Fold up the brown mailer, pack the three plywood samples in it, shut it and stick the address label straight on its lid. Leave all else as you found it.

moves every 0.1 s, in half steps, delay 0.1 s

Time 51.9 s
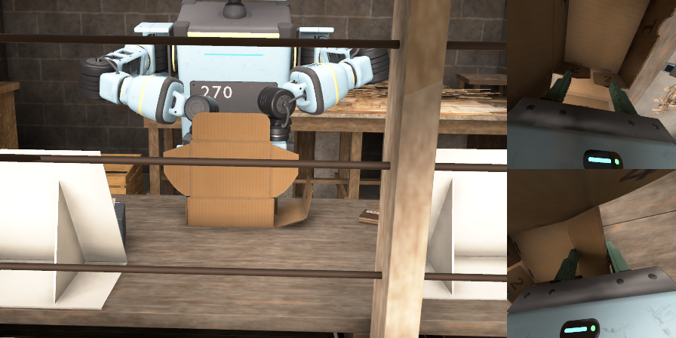C515 R468614591499595470400499501045e398546634 L514607592499600500499500600070e576533633

R488524488467500499485
R482518488474500500500
R481516491482500499480
R484518492490502502500
R494514492
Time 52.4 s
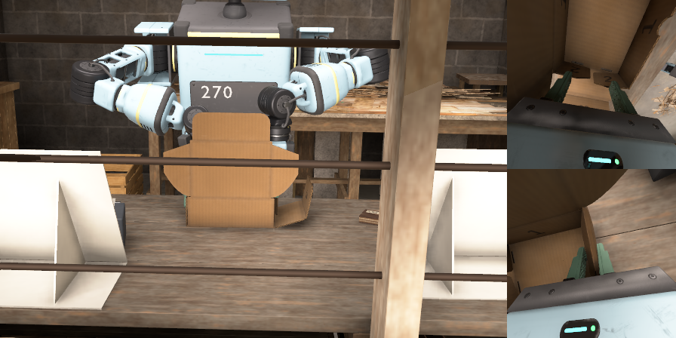C515 R464617590500585447400500501011e393549636 L514607592499600500499500600070e576533633

hold
hold
R499512492
hold
hold
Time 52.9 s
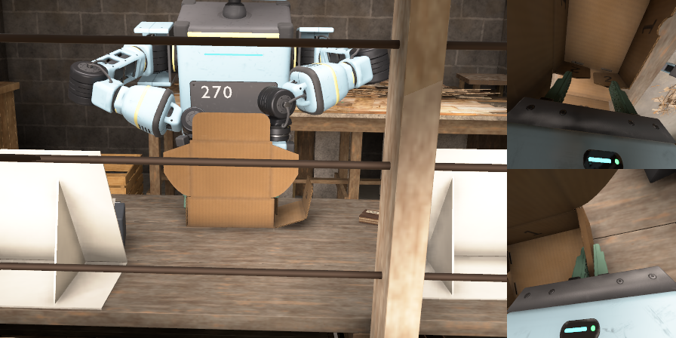C515 R464617590500585447400501500009e393549637 L514607592499600500499500600070e576533633

R499518492
R499526492
R499534492
R500542494
R500544494
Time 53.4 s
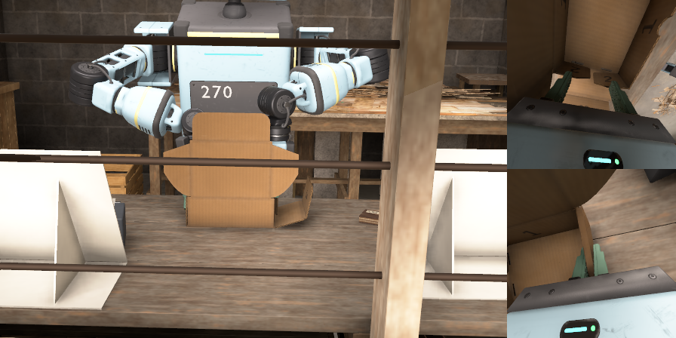C515 R464619589500584446400500500009e393551637 L514607592499600500499500600070e576533633

R500542496
R500544496
hold
hold
hold
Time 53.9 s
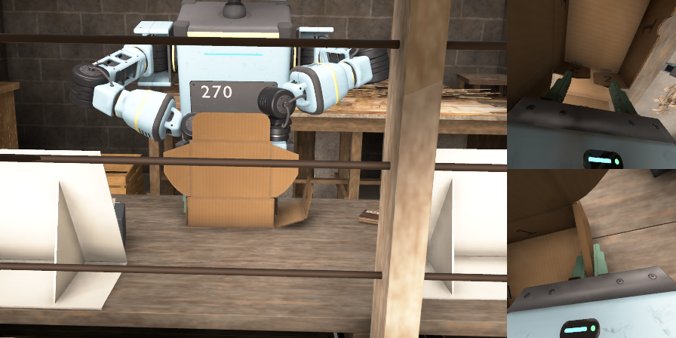C515 R464621589500585447400500501009e393551637 L514607592499600500499500600070e576534633

hold
hold
hold
R502528495 L505516502
R504522494 L509492505504500498500
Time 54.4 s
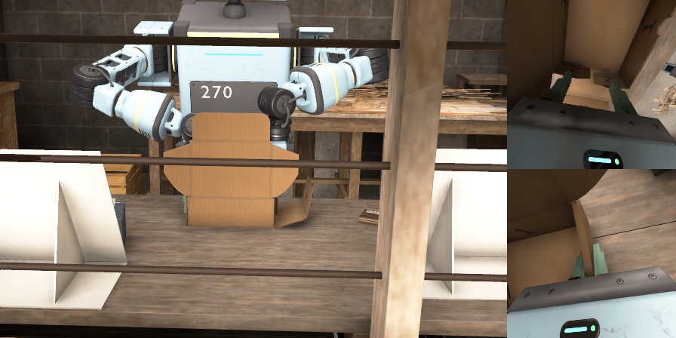C515 R464621589500585447400500501009e393551637 L514607592499600500499500600070e576534633

L514456507503488503500
R502520495 L518428508505470511519
L526438511510446520500e555472527
L533460512514426524500
R498520496498502501500 L538472508516418528500
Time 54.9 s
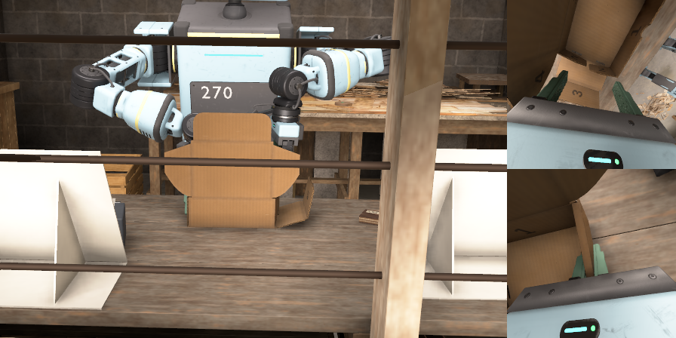C515 R465621589500585447400500500009e394551636 L519593595488599504470493595090e589528639

L539478505517416530500
L544488501522420532500e570514549
L548498495528426536518e565520551
L554514488536432539500e558536550
L558530482538436545500e548550547
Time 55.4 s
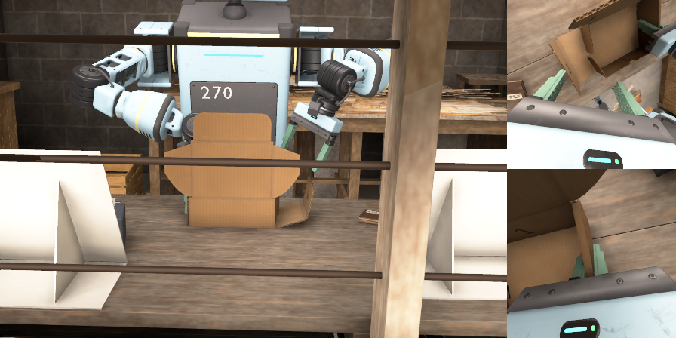C515 R465621589500585447400500500009e394551636 L531588596455589503421459545102e608533653

L542552480536446546500e532560536
L518566482528458540500e516560522
L486584488517478530500e494562502
L462580492504492520500
L448558496500498511500
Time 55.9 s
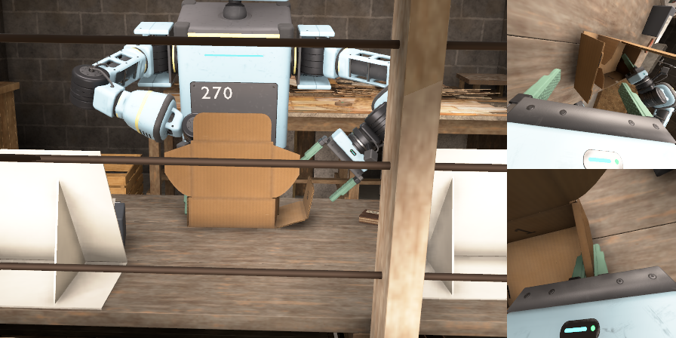C515 R465621589500585447400500501009e394551636 L536605592425566501434425501108e610549657

L447532498
L452512498
L459502500500502500500
L471484499501500508500
L481468497499500513500e503498501
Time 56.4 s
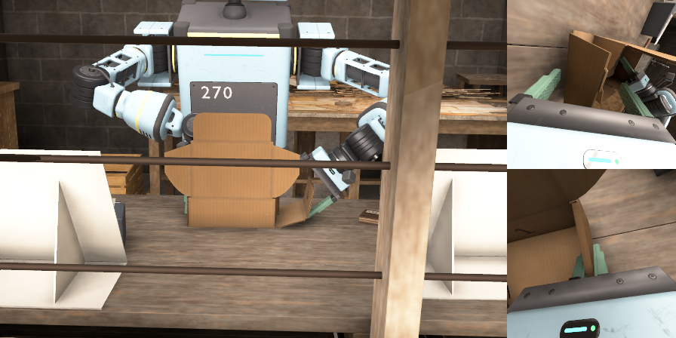C515 R465621589500585447400500501009e394551636 L523609592423563501437423501108e606553653

L478462498501500513500e501492497
L466462497501500508500e494490492
L458470498e488490488
L458478498e485490485
L458486498
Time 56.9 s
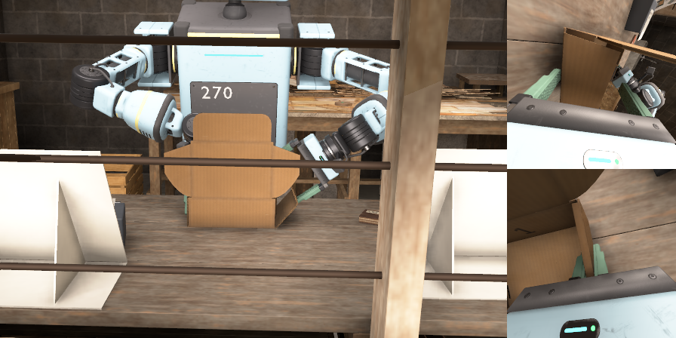C515 R465621589500585447400500501009e394551636 L515599592418557501443418501108e604550651

L462496498500500500496
L480510498
L495518498500500494478
L501526497501500471500
L496526500500502448478
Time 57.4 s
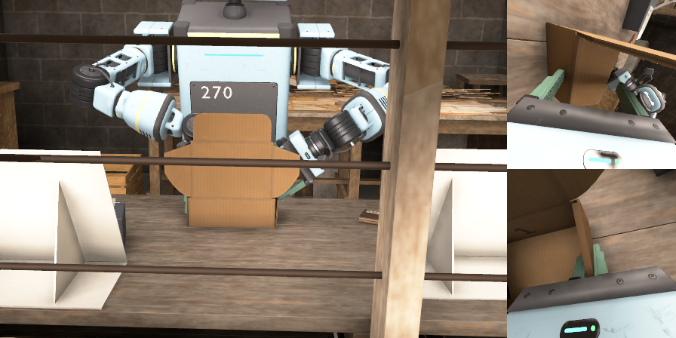C515 R465621589500585447400500501009e393551636 L509601592421562501438421501083e600547647

L493528499499502431500e432404446
L492530497499500420493
L498534494491498417500
L499534492484498424496
L506532489473496446500
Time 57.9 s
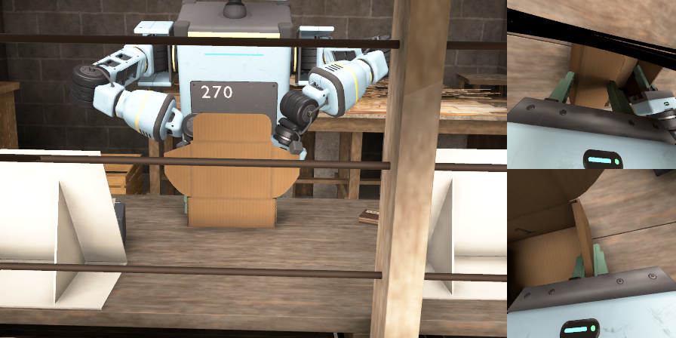C515 R465621589500585447400500501009e394551636 L508608592479598496402479502058e575524634

L509532485465496469493e457484490
L514530486462498486500e492502497
L514528486462500496488e520524500
L514522488463500500500e534538503
L517518489468500500486e533540506
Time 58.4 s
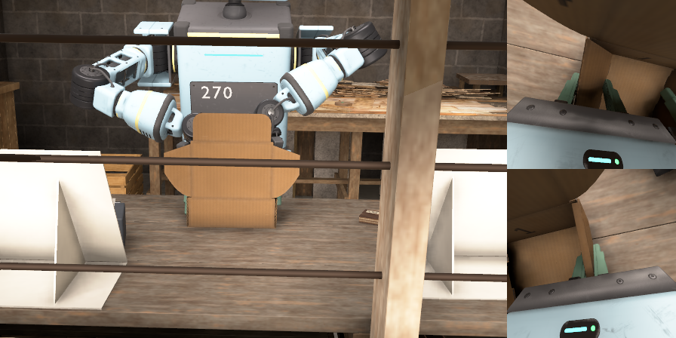C515 R464621589500585447400500501009e394552636 L510615589500593463400500502039e573526633

L521514489474500500500
L521512489481500501490
L520512490489498500483
R497520499 L512510493
L504508494
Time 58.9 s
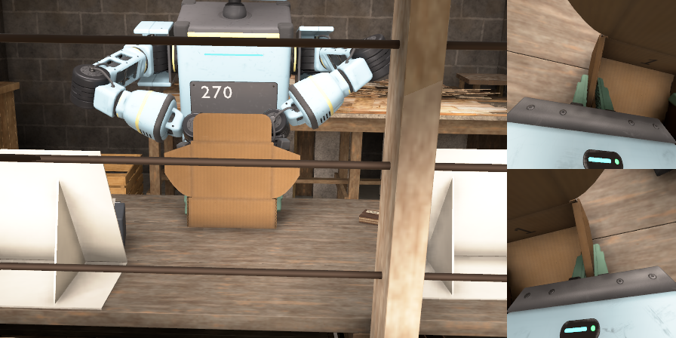C515 R465621589500585448400501501009e394551636 L514617588498585447400499502011e578530634

L504508494501500497500
L504508494501500497497
hold
hold
hold
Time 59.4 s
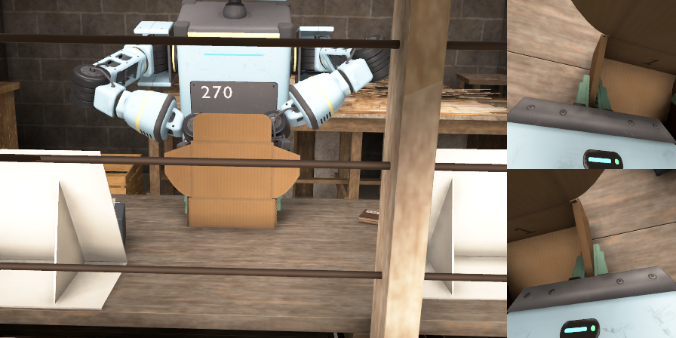C515 R465621589500585448400500501009e394551636 L514618588498585447400499502009e577530634

hold
L501514493
L501524493
L502532495
L502538495
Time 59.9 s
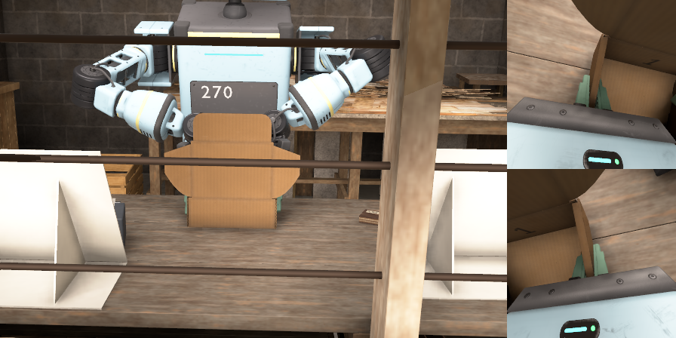C515 R465621589500585448400500501009e394551636 L514618588499584446400500502009e577531634

L502542495
L503544497
hold
L503540497
hold
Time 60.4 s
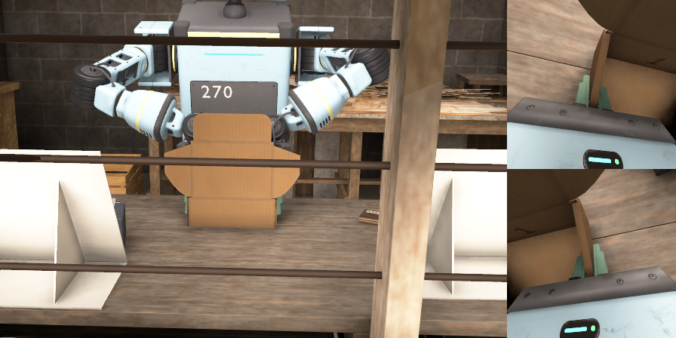C515 R465621589500585448400500501009e394551636 L514621588499585447400500502010e577533634

hold
hold
L502534495
R497516497498500501515 L502530495500500500515
R496504495 L501518491
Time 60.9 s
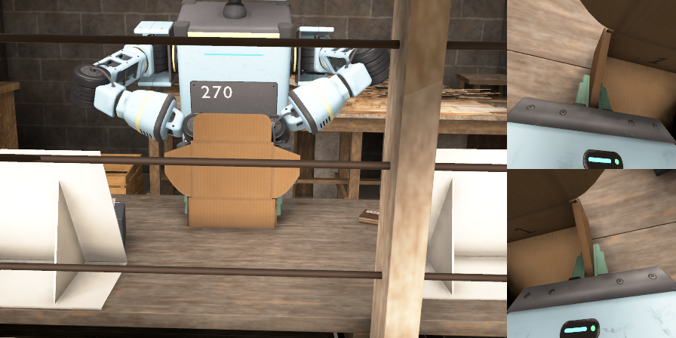C515 R465621589500585448400500501009e394551636 L514621588499585447400500502009e577533634

R495486498 L501500493e497494499
R498454510 L501474497e503478503
R494422522 L501442508e512460508
R480400526498502501500 L504404524e525434518
R458406518500506500540 L522396526500500500540e540430529
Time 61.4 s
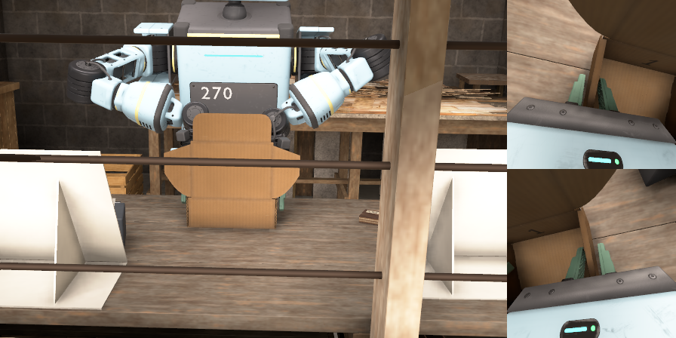C515 R463608592499585447400500501024e389543637 L514612589499585447400500502024e580524635

R417438493502510499540 L564422497504504498540e568448543
R382476477504514500540 L605458471508506499540e586468555
R371492471503516501528 L624482459511506500534e592500559
R371498471503514501500 L626492459510506498500e587522559
R370510474503514501500 L629506461510508498500e572526554
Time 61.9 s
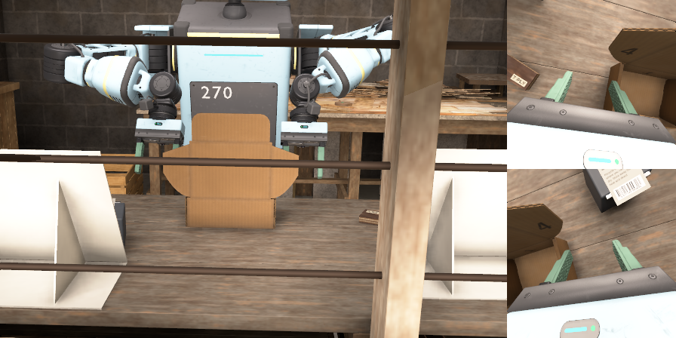C515 R436596589493585448401500513080e368537650 L538595585497587452400500506081e602518650

R372512473500514500500 L628510458508508499500e559532549
R372518473502516499500 L628518458508506499500
R372522473503516501500 L626524460508506499500
R372526473503514501500e468502542 L626526459506506500500
R373530475502514499500e474502537 L626530460508506499500
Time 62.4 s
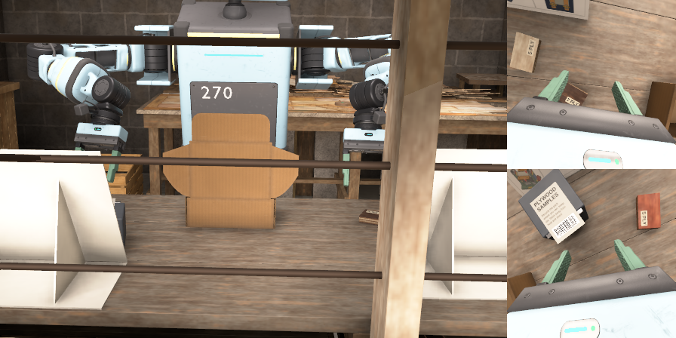C515 R400599581486586451404500527080e355537664 L573599574495591459401500512081e613526660

R375528476500514500500e480506530 L625532461507508497500
R382530477501512502500 L619532463506508498500
R401528481503510501500 L602530469506506498500
R422520485502508499500 L582522474504504498500
R449514491500506500500 L553516482504502498500
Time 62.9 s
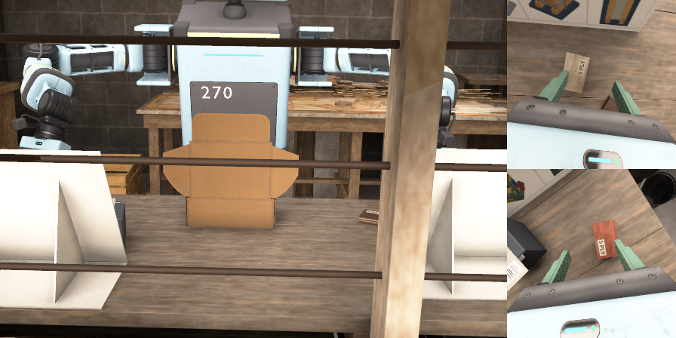C515 R369606575481587454407500537080e352539669 L604606564493593465402499518081e611535656

R470510495 L531510491
R488506498500502500500 L511504495
L504504498
R500500500
hold
